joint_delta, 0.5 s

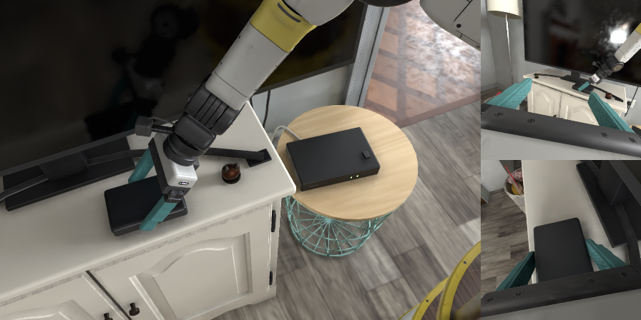R joints 43 58 4 87 86 18 51, 693 -503 745, 63 5 -78, 7 -100 0, 95. L joints 17 47 0 141 111 82 -22, 528 17 950, 59 -80 -7, -80 -58 -14, 110. Camera 595 -47 1467, -12 -56 -82, -96 27 -4

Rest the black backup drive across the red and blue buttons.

R501499500502500500499515
